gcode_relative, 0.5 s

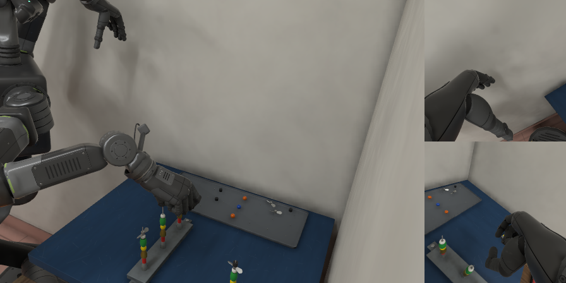R 286 -586 167, 21 11 -97, 73 -68 8, 11, tips 18 28 106, 18 65 108, 7 44 74, -10 40 66, -21 39 59. L 298 -96 468, 1 10 -99, -85 -52 -6, 96, tips 15 12 123, 21 -106 124, 4 -106 125, -13 -107 122, -28 -104 102. Base. Camera -30 -1172 693, 50 74 -45, 84 -54 6

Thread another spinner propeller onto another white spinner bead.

T1 G91 G1 X111.5 Y5.1 Z-41.6 A3.9 B-3.5 C-12.6 S12.0
T2 G91 G1 X-0.1 Y0.2 Z0.1
